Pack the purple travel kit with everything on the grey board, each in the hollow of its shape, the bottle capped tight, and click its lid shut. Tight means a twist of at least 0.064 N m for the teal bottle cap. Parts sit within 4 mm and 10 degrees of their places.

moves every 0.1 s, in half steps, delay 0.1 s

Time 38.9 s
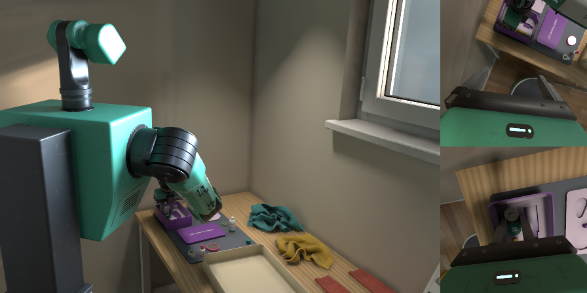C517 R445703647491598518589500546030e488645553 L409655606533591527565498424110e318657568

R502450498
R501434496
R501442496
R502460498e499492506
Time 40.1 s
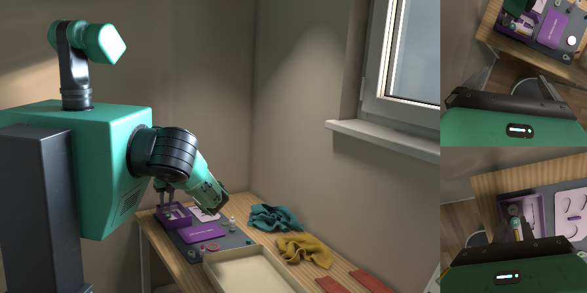C517 R445690647492598518589499546029e494640555 L409655606533591526565498424110e318657568

Re535444528
R501498496e531442527
R501498494e527440528
R499498496498498500500e519440525
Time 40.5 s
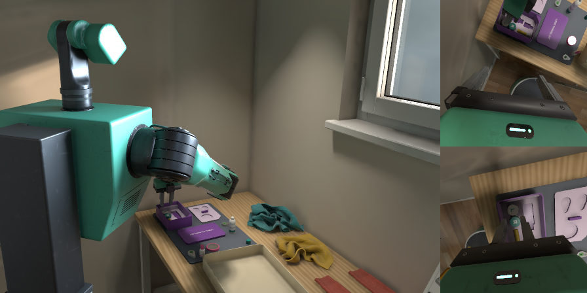C517 R445690647492598518589499545029e502629561 L409655607533591526565498424110e318657568

R501498496e513438526
R502498498e508438525
R501500496e504436526
Re498444523
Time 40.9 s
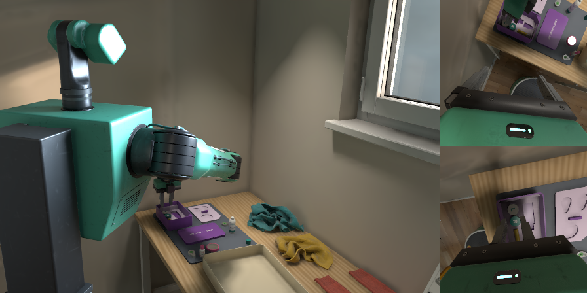C517 R445690647491598517589500546029e506616566 L409655607533591527565498424110e318657568

hold
hold
hold
hold
R510490488498498500500
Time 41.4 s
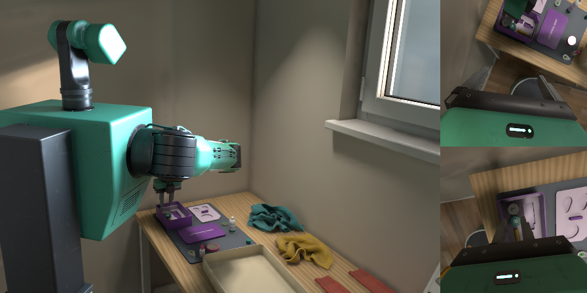C517 R445690647491598517589500546029e506608569 L409655607533591526565498424110e318657568

R518482475496490503500
R533486454490466510500
R545496431482442515500
R558504415479428522500
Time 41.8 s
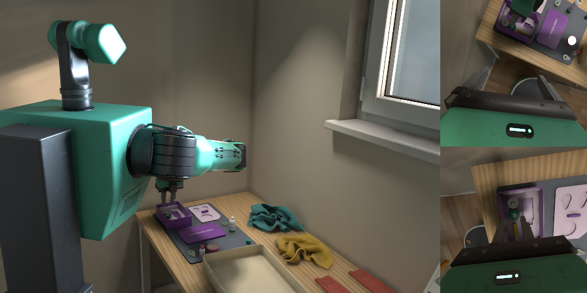C517 R448688642487598513583504555029e512607566 L409655607533591526565498424110e318657568

R563506406480422528500
R566508401483422533500
R566506399486424537500
R566506401489428541500
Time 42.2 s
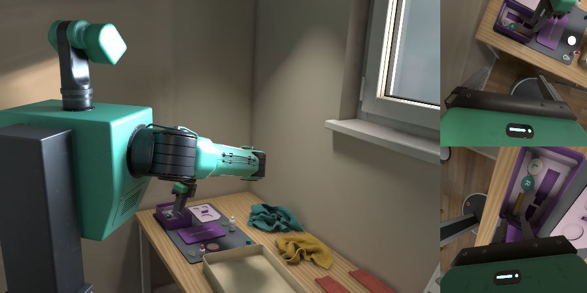C517 R461689624469594488541525588029e527611556 L410655607533591526565498424110e318657568

R566506401492428546500
R566504403495430552500
R566504403497436553500
R568504403500440557500
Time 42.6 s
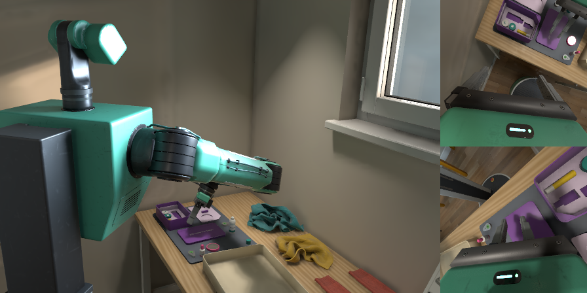C517 R474691604453580463484533593029e538618544 L410655606533591526565498424110e318657568

R567504405501442563500
R557506417503450562500
R544514427504458556500
R528532442503472538500
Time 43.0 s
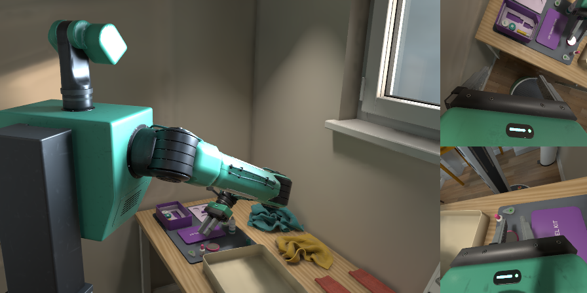C517 R488692585442558443438514577029e543624534 L410655606533591527565498424110e318657568

R511544457501486518500
R499542474501496506500
R495532485
R497518494
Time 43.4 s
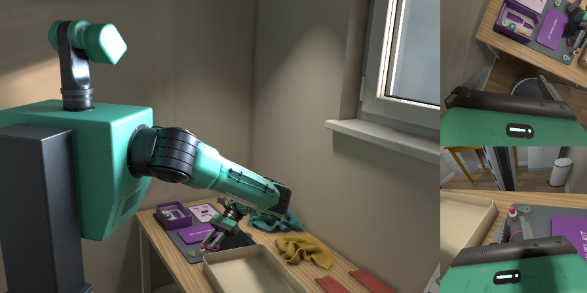C517 R492700575440548436427501568029e542630530 L410655606533591527565498424110e318657568

hold
hold
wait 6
R496498501
hold
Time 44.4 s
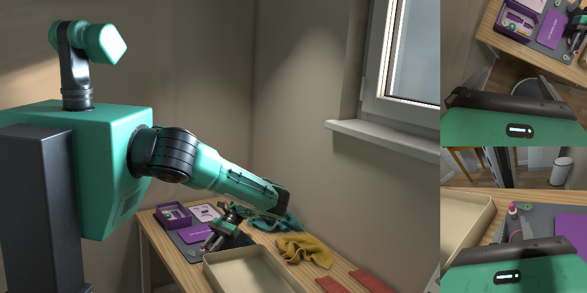C517 R491702575440549436427501568029e541631530 L410655606533591527565498424110e318657568

hold
hold
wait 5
R497492494e503492506
R494490491
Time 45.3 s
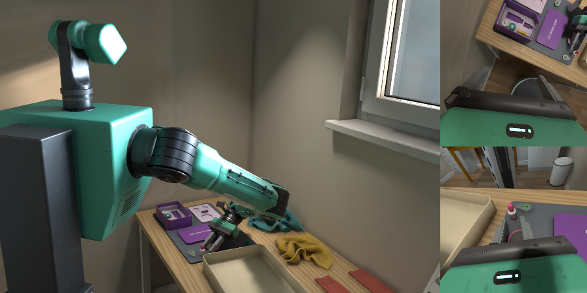C517 R491702575440548436427501568029e541631530 L410655606533591527565498424110e318657568

R492496487
R487506484
R485508484
R490506488
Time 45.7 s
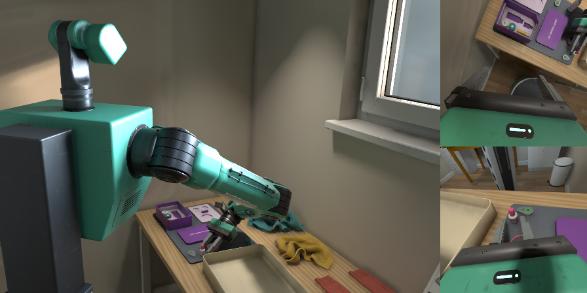C517 R489702572440549436427501568029e542630529 L410655606533591527565498424110e318657568

hold
hold
R498498498500500500487
hold
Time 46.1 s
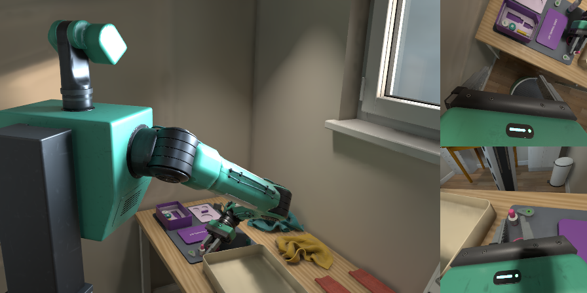C517 R488703571441549436427501568029e542631528 L410655606533591527565498424110e318657568

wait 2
R500498500502500500497
hold
R500498498
hold
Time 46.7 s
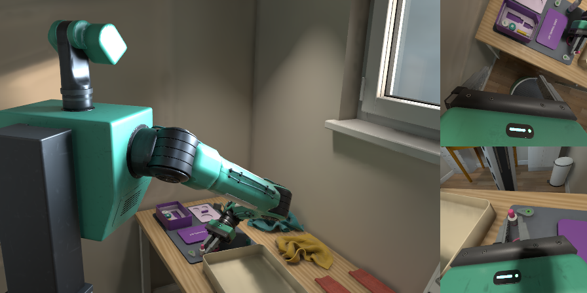C517 R488703572441549436427500568019e542631528 L410655606533591527565498424110e318657568

hold
hold
R500480498
R500458498
R500432500
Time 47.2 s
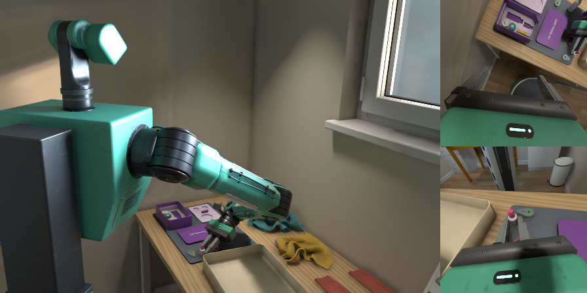C517 R488702571441549436427500568019e543630528 L410655606533591526565498424110e318657568

R496420503504498499500
R486434527525496504500
R473462553550492509500
R462486576569486512500
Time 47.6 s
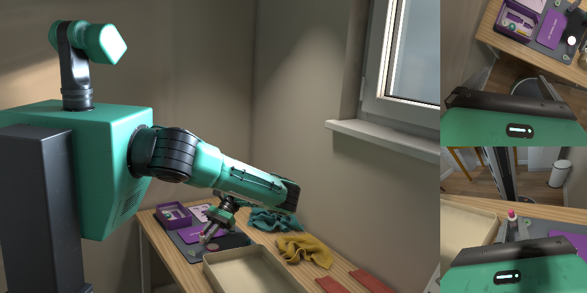C517 R487688574441553439426495567019e548624526 L410655606533591527565498424110e318657568

R457498589579480509500
R455502591580476504500e490494522
R455502593581472498500
R457500593580470492500
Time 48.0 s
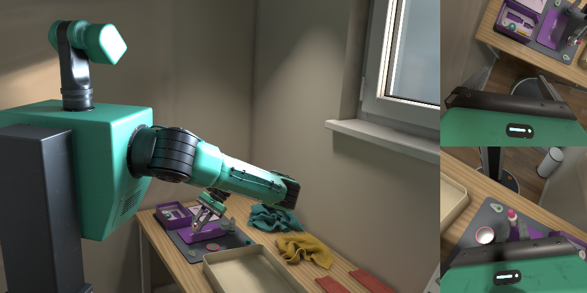C517 R479687591444576466419460543019e547623528 L410655606533591526565498424110e318657568

R458498595581468488500
R460498594578466480500
R460496594575464475500
R460494594572462469500
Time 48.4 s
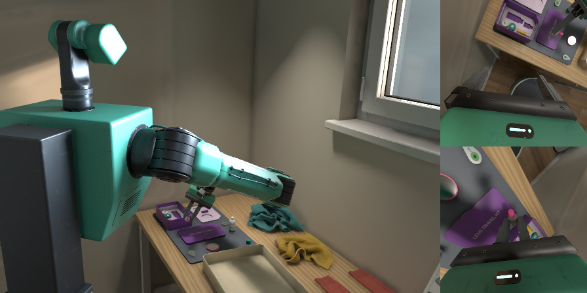C517 R470687611456590502410456497019e544622534 L410655606533591527565498424110e318657568

R463496590567464464500
R467502579557470464500
R476512559544476470500
R485534533525486481500
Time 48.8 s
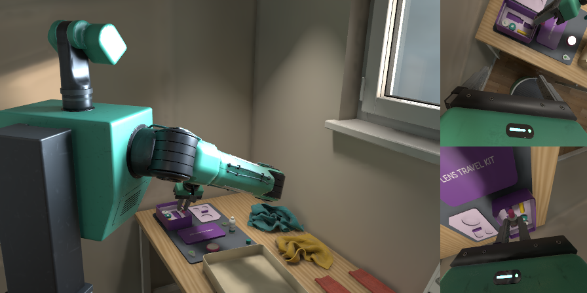C517 R463686630473590535409488459019e537621542 L410655607533591527565498424110e318657568

R496552511
R500552500
R502536498
R500516498
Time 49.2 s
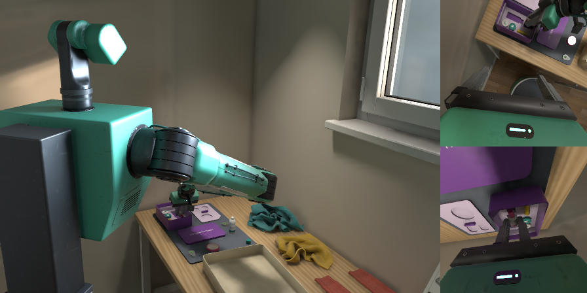C517 R461695635478588543412500453019e533625544 L410655606533591527565498424110e318657568

hold
R500500498
hold
hold
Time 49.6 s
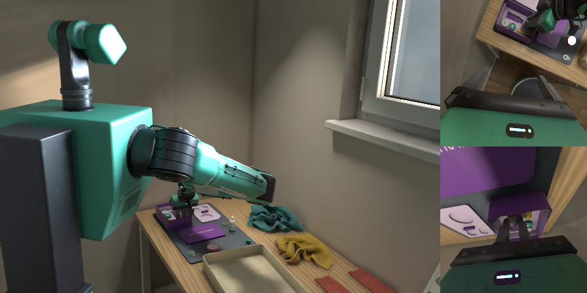C517 R461698635478588543412500453019e532626544 L409655606533591527565498424110e318657568

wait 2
R504506497
R506516499500500498500
R504518499
R500510498
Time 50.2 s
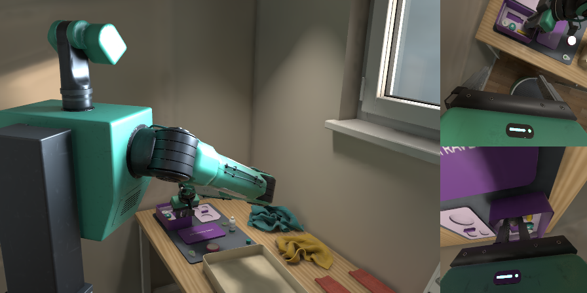C517 R462700635478588543412501453019e532626544 L409655606533591527565498424110e318657568

hold
R502500498
hold
hold
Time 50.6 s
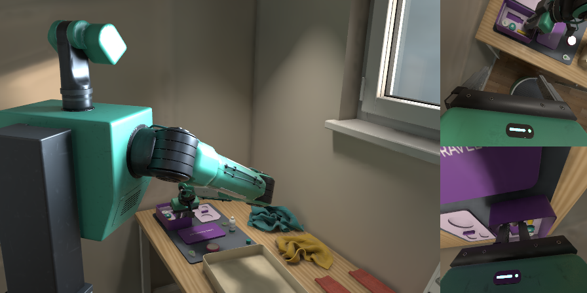C517 R462701635478588543412501453019e531627544 L409655606533591527565498424110e318657568

hold
hold
hold
R500498498500500500508
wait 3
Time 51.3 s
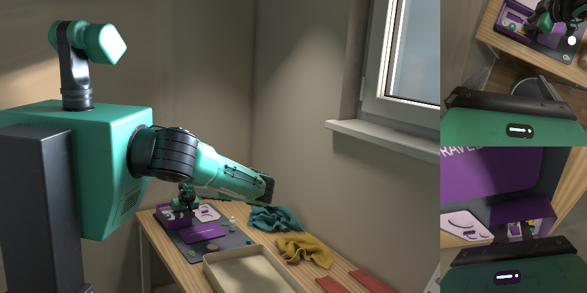C517 R462701635479588542412501453027e531627544 L410655606533591527565498424110e318657568

hold
hold
R500482498
R502462498
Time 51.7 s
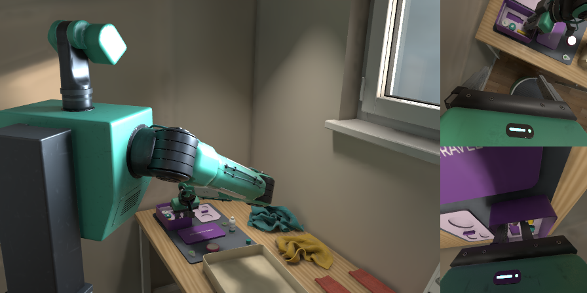C517 R462701635479588542412501453027e531627544 L410655606533591527565498424110e318657568

R507438495
R518428487498502500500
R548436471490510500500
R577460454480520501500
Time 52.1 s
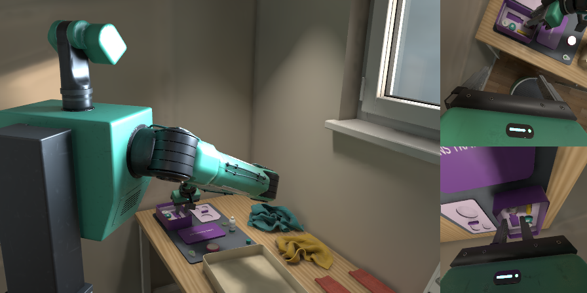C517 R463691634479588542411501454027e536622544 L409655607533591526565498424110e318657568

R598478444476524500500
R605490439476526500500
R607494439477526498500
R607494439477526496500
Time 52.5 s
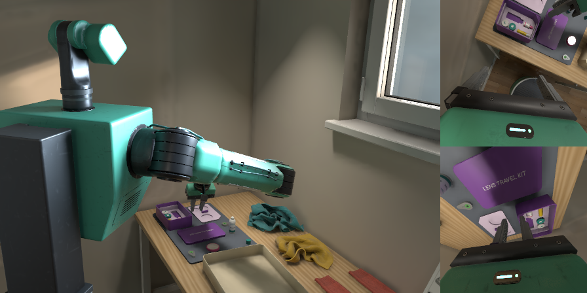C517 R482685624484594531405494469027e547615535 L410655606533591526565498424110e318657568

R607492439477526496500
R605494439477526496500
R607494439477528494500
R609494438476528492500
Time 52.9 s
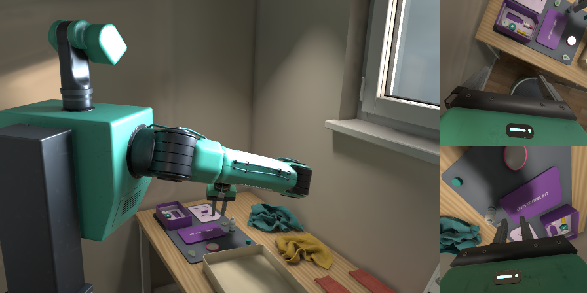C517 R504684611491598518401493489027e556610524 L410655606533591527565498424110e318657568

R601498442478528492500
R592506445480526491500
R570524459487518494500
R544544474493510495500
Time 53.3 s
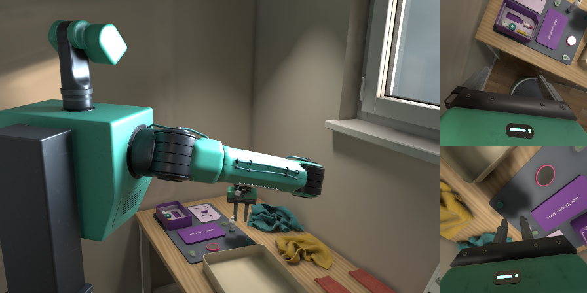C517 R526684599499600504400498510027e562606514 L410655606533591527565498424110e318657568

R520560486
R505560495
R498550498500500500500
R498532498
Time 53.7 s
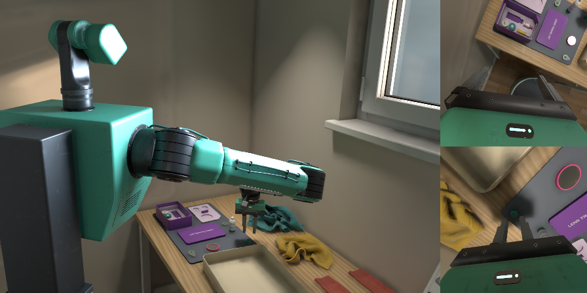C517 R532695595501600500401501514027e561609513 L410655606533591527565498424110e318657568

R500516498
hold
R498498498
hold
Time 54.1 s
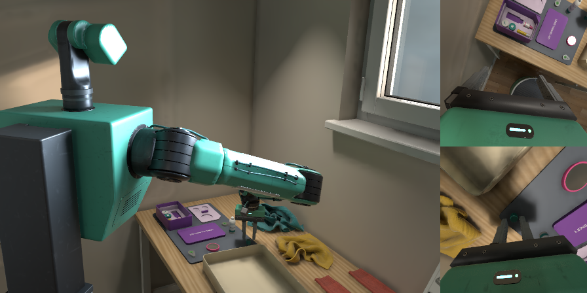C517 R532700595500600500401500514027e560611513 L410655606533591527565498424110e318657568

hold
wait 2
R498508498
R498520498
R497522496
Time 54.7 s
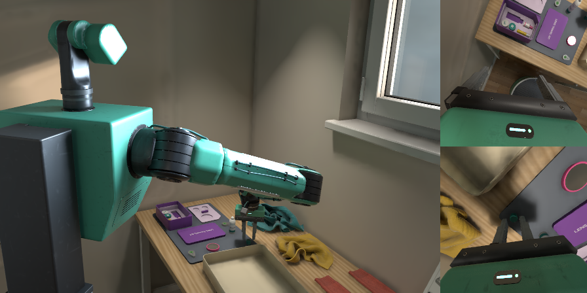C517 R532700595501600501401500514027e560612513 L410655606533591527565498424110e318657568

R498516498
hold
R498500498
hold
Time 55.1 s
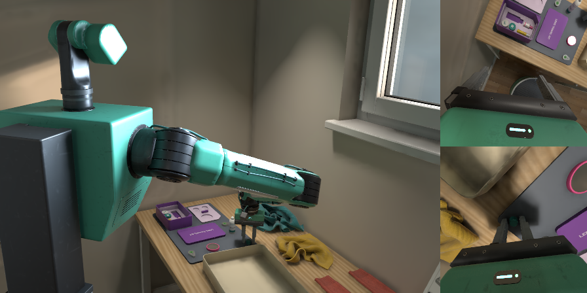C517 R532704595501600500401501514027e559613514 L410655606533591527565498424110e318657568

R498498498500500500484
hold
hold
hold
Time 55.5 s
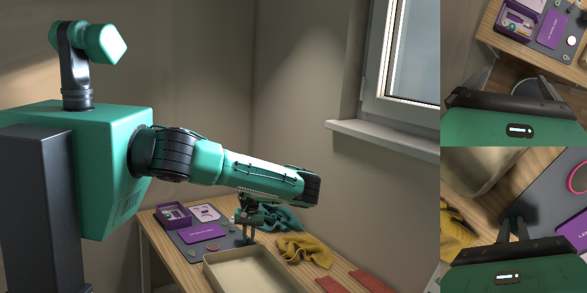C517 R532704595500600500401500514017e559613514 L410655606533591527565498424110e318657568

hold
hold
R500498498500500500490
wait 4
R498482498
R498462498
R500436498
R498420498
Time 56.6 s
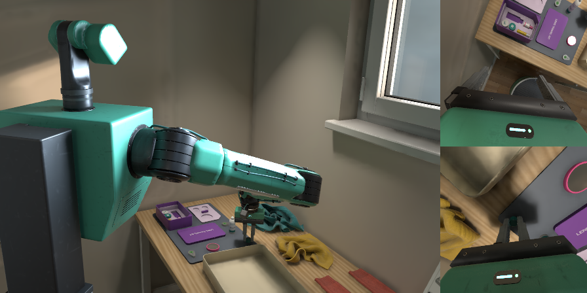C517 R532701595500600500401500514017e560612513 L410655606533591526565498424110e318657568

R495416505
R483422519
R462450549
R442480575
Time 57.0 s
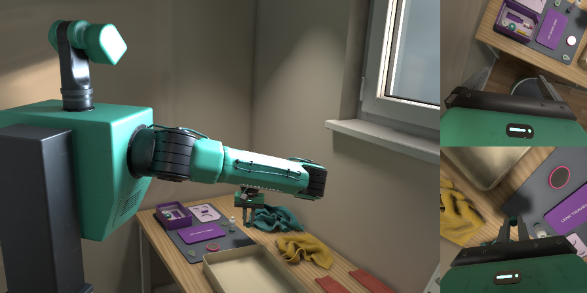C517 R531685597500600501401500514017e563606513 L410655606533591527565499424110e318657568

R437496580
R443500571
R462504547
R478506524
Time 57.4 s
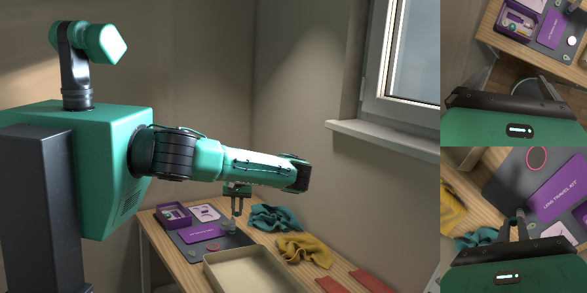C517 R519683612500600500401500514017e554608529 L410655607533591526565498424110e318657568

R491504508
R498502500 L504500497
L518504501501504496500e498492511
L539512503500510490500e495486517
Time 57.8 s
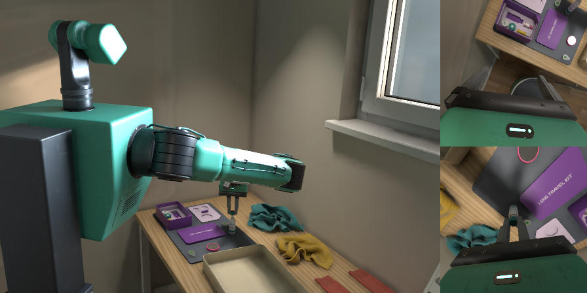C517 R516684616500600500401500514017e552609532 L410655606533591527565498424110e318657568

L570524508501520482500e512498510
L601534511504528475496
L622538513507530470500
L628538514508532466490
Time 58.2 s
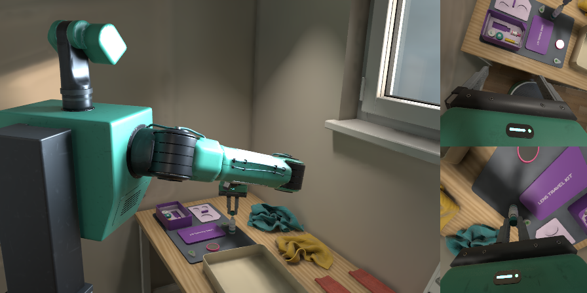C517 R516684616500600500401500514017e552609532 L424660608546586522555493417106e321657570

L628538514508532466500
L626538513510530466488
L624538513512528465500
R498498498 L626538513512528463489
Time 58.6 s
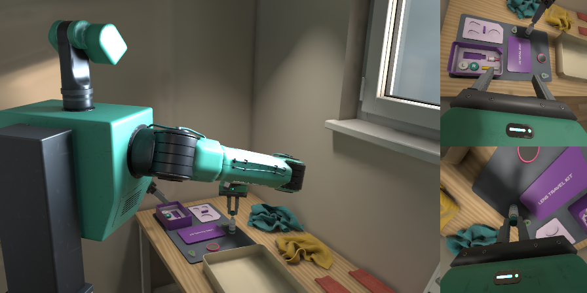C517 R516684616500600500401500514017e552609532 L450669612568572514532488406084e333662569

L624536513514526463500e579512498
L624536515514526463489e586506501
L622538513516524463500e594500504
L616534514516520465489e602496502
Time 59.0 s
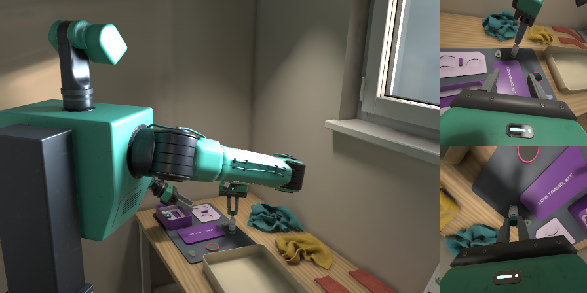C517 R516684616500600500401500514017e552609532 L477678614586551503509491401062e349664569

L601532509513514471500
L584530506509510480489
L573532501504504489500
L565532499501502496495
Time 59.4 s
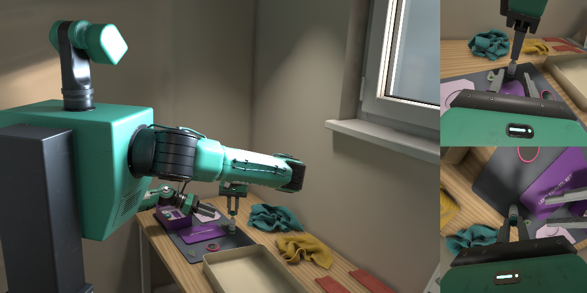C517 R516684616500600500401500514017e552609532 L499685617594533496496499400040e368663568

L550526495
L534516498
L516508497
hold
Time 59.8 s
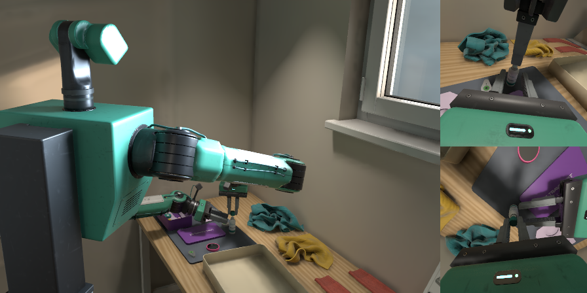C517 R517684616500600500401500514017e552609532 L510691617595531495495500400035e381660567

hold
hold
L498498498
hold
hold
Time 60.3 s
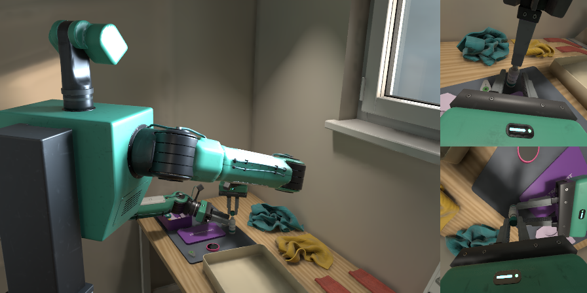C517 R516684616500600500401500514017e552609532 L511692617595532495495500400035e382660567

hold
hold
hold
L496496499
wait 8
L508508499502500500500
L518518497
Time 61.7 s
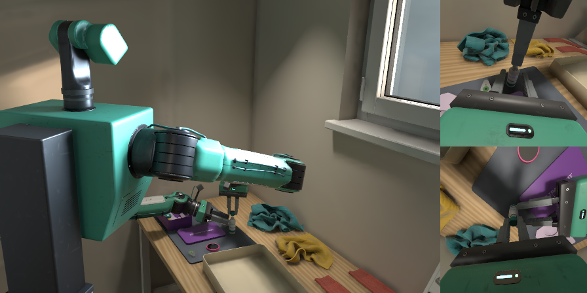C517 R516684616500600500401500514017e552609532 L511691617595532495495500400035e382660567

L519518495
L512512498
L504504499
hold
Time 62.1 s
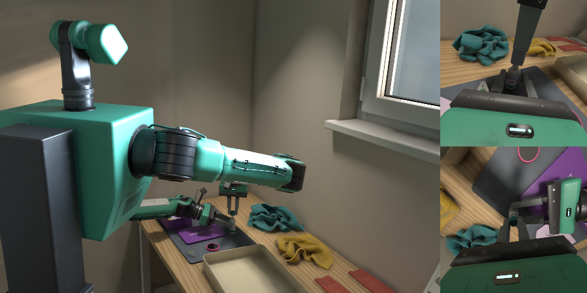C517 R517684616500600500401500514017e552609532 L515695616595531495495501400035e387658566

hold
hold
L498498498502498500485
hold
L498498498500500500500
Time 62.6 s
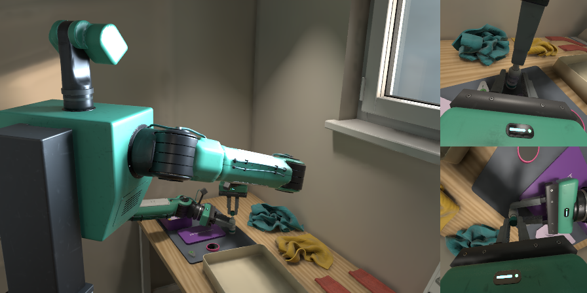C517 R516684616500600500401500514017e552609532 L515695616595531496495501400027e388658566

hold
hold
L496498499500500500494
hold
hold
L498498498
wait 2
R498502500
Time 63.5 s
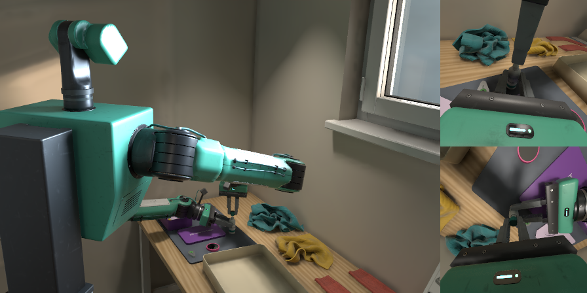C517 R516684616500600500401500514017e552609532 L515695616595531496495501400025e387658566

R496508503
R496514503
R498516500
R498512498
